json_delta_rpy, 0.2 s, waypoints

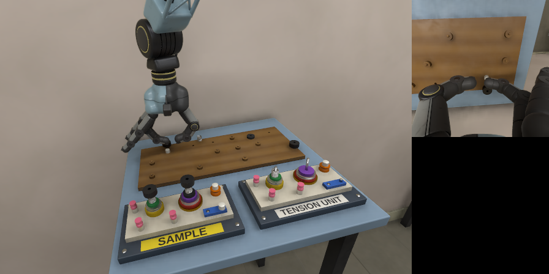R 784 -104 54, 3 3 -100, 62 78 5, 14, tips 0 -20 158, 30 123 158, 0 18 160, -30 124 157. Base. Camera 307 201 382, 64 -59 -50, -71 -70 -8

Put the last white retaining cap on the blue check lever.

{"arm": {"position": {"x": 20.8, "y": 7.4, "z": -7.2}, "rotation": {"roll": 0.4, "pitch": -0.3, "yaw": 4.5}, "thumb": {"thumb_x": 0.0, "thumb_y": 0.5, "thumb_z": 0.0}, "index": {"index_x": 0.0, "index_y": 1.9, "index_z": -1.8}, "middle": {"middle_x": 0.0, "middle_y": 0.1, "middle_z": -0.1}, "ring": {"ring_x": 0.0, "ring_y": 0.0, "ring_z": 0.2}}}
